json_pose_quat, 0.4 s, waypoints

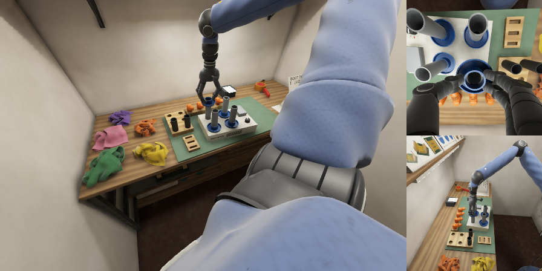R 603 -621 222, 1 0 -100, 46 89 0, 37, tips 0 -31 176, 15 28 178, -15 29 178. Base. Head -46 44. Camera 111 -66 629, 50 -51 -70, -72 -70 0
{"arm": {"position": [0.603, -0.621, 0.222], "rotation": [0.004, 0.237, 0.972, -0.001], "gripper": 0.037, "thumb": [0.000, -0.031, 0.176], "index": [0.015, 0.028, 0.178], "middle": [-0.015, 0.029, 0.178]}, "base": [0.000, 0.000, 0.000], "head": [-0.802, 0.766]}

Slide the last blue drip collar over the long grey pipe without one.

{"arm": {"position": [0.603, -0.622, 0.157], "gripper": 0.023, "thumb": [0.000, -0.017, 0.172], "index": [0.015, 0.016, 0.174], "middle": [-0.015, 0.018, 0.175]}}
